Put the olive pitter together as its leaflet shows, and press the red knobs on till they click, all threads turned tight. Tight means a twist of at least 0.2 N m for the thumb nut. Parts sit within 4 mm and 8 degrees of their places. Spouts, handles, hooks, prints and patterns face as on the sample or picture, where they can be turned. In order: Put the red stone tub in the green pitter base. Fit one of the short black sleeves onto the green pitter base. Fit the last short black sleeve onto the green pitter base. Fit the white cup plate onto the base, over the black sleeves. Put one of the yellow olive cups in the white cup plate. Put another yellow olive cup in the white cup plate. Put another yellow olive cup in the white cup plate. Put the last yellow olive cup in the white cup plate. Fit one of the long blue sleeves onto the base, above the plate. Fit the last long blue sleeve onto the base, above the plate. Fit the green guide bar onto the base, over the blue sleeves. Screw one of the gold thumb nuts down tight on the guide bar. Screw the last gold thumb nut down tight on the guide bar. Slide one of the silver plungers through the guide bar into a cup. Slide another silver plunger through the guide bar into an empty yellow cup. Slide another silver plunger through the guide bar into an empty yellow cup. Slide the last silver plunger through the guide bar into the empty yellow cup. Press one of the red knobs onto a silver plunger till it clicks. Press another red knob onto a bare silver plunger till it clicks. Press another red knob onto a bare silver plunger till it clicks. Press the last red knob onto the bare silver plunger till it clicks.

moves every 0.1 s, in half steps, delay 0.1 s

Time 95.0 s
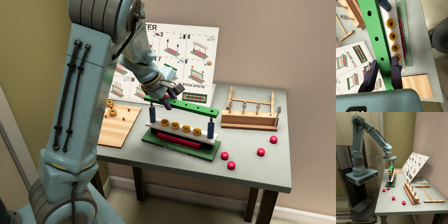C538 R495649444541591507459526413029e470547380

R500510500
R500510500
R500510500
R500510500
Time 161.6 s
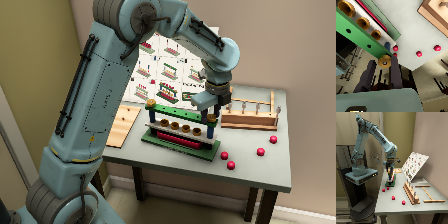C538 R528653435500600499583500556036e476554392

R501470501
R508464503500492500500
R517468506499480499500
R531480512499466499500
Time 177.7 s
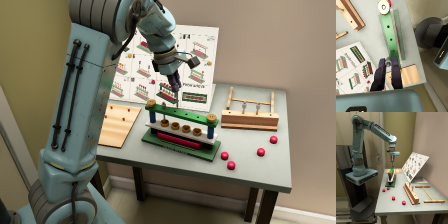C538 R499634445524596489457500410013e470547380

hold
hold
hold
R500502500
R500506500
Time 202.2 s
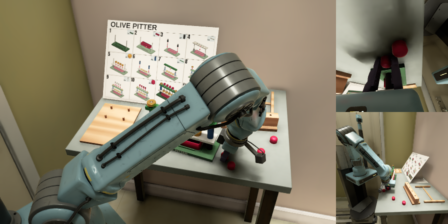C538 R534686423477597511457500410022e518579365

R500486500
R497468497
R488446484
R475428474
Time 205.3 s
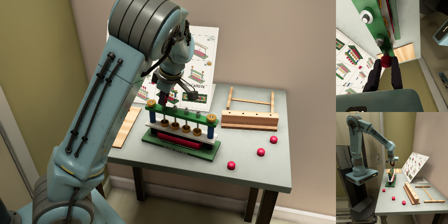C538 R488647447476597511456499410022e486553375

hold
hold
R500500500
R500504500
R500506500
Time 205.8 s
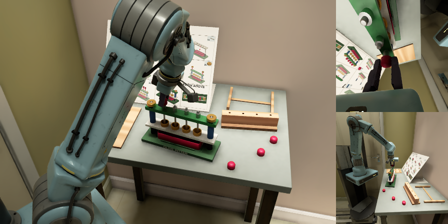C538 R488648447476597511456500410022e486553375

R500508500
R500512500
R500514500
R500518500
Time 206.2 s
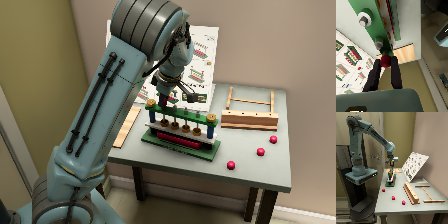C538 R488649447477596512456501410022e486553375

R499522501
R499524501497502500500
hold
hold
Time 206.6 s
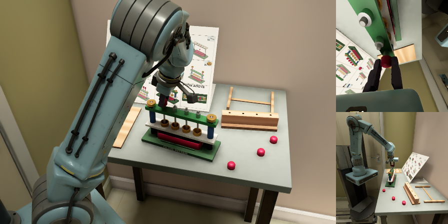C538 R488649448477597512455501411022e486553375

hold
R500516500
R500510500
R500506500
R500500500499500501510
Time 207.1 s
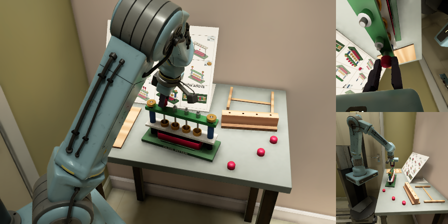C538 R488649448477597512455500410022e486553375

R500500500499500501508
hold
hold
hold
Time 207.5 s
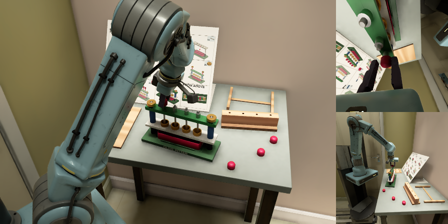C538 R488649447476597511455499410031e486554375

R499498499
R499496496
R499482496
R501466499
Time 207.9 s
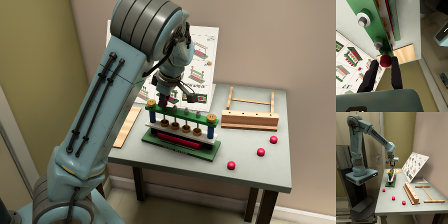C538 R488648447476597511455499410031e485553374

R510456493500500497500
R525458482499500496500
R551474464496498493500
R575490449495498491500
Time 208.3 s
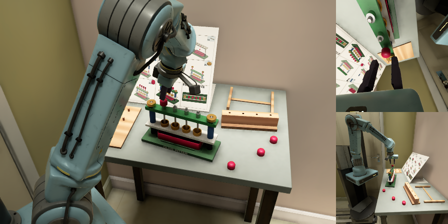C538 R490640445478597511455500410031e482550371

R588500439493500490500
R590506438495500488500
R590514438495500486500
R590522438493498487500
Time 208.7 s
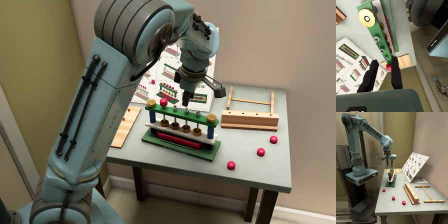C538 R508639433486599507456500410031e483549365

R584530441495498488500
R583540442495500488503
R573554449495500488500
R562572458496500490500
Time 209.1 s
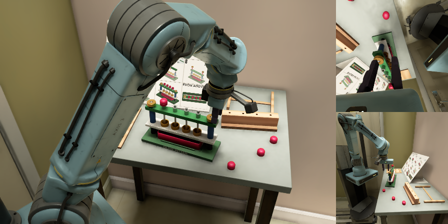C538 R528646419495600503456500410031e488552361

R544590470497500494500
R525598482499498496500
R512592495e552542515
R503582500
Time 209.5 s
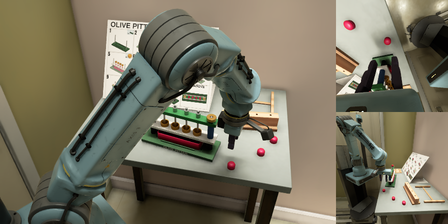C538 R538664412500600500457500410034e500560362

R500558500
R499534501
R499514499
hold
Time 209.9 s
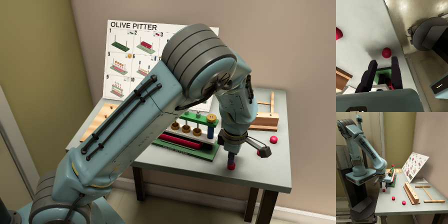C538 R538678412500600500457500410034e507566365

R500500500
hold
R500502500
R500510500
R500520500
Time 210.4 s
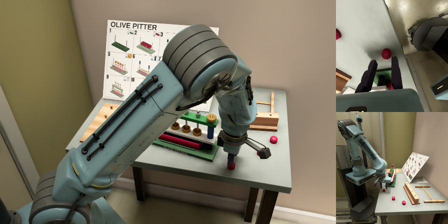C538 R538679412500600500457500410034e507567366

R500526503
R500526503
R503522503
R501516501
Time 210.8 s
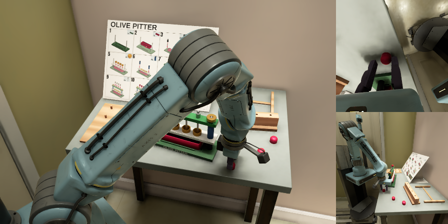C538 R538684412500600500457500410034e510570368

R500510500
hold
hold
R500498500500502500476
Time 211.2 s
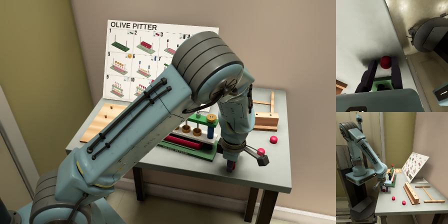C538 R538686412500600500457500410034e511571368

hold
hold
hold
hold
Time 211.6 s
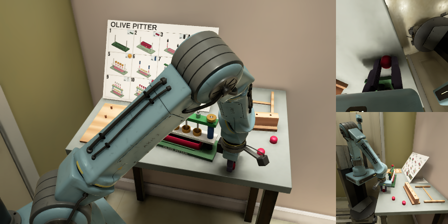C538 R538686412500600500457500410023e510571368

hold
hold
hold
R500486500
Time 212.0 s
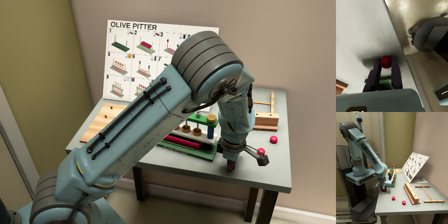C538 R538686412500600500457500410022e510571368

R497466497
R485442484
R470426476
R457420483
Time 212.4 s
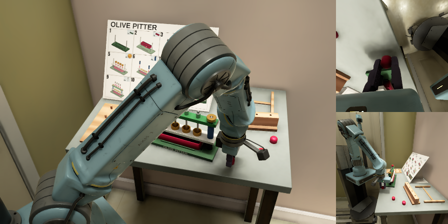C538 R535674409501600501457501410022e503563363

R446418498
R440422515
R438428530
R438436542
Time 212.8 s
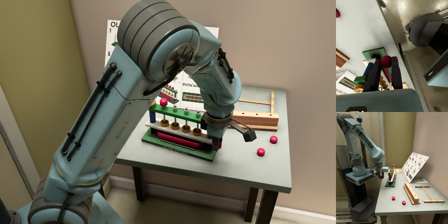C538 R524659411501600501457501410022e491553361

R436438546
R436444551
R438452560
R442468570
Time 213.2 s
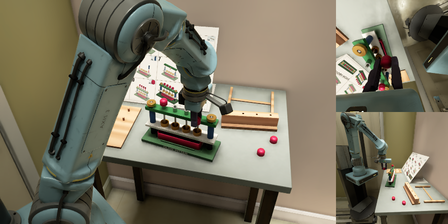C538 R510645422501600501457501410022e478547363

R446484577
R458500575
R469510564
R481512545
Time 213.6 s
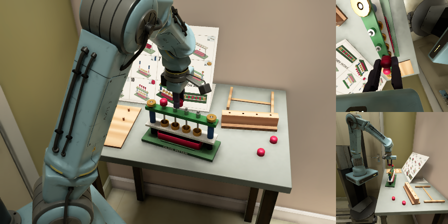C538 R499643440500600500456500410022e477548373

R491508528
R495504513
hold
hold
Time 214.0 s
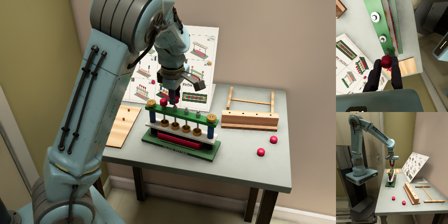C538 R497644444500600500457500410022e479549376

hold
R500502500
R500508500
R501512499
R499512499499500501500
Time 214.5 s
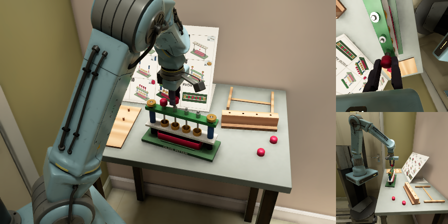C538 R497645444500600500456501410022e479550376

R499510499
R500510500
R500512500
R500510500
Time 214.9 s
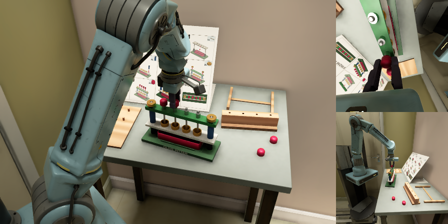C538 R497648443499600500456500410022e480551378

R500504500
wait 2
R500502500
R500506500
R500508500
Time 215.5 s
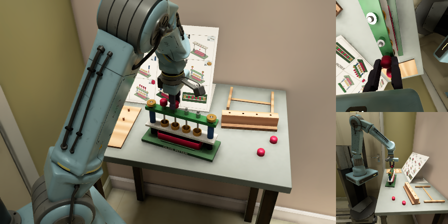C538 R497649443500600500456500410022e481551378

R500512500
R500516500
R500520500
R499522499
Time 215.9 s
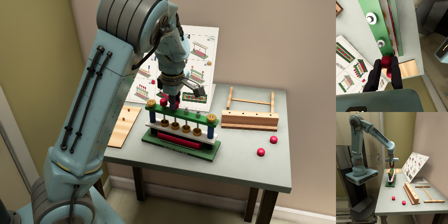C538 R497649443500600501456501410022e481551378

R499524499
R499526499
hold
hold
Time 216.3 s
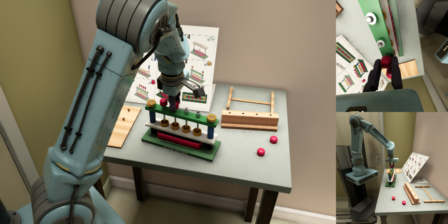C538 R497649443501600501456501410022e481551378

R500518500
R500512500
R500506500
R500500500499500501510
R500500500499502501508
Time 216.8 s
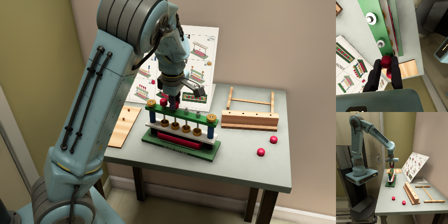C538 R497649443500600500456500410022e481551378

hold
R500500500500500500500
hold
hold
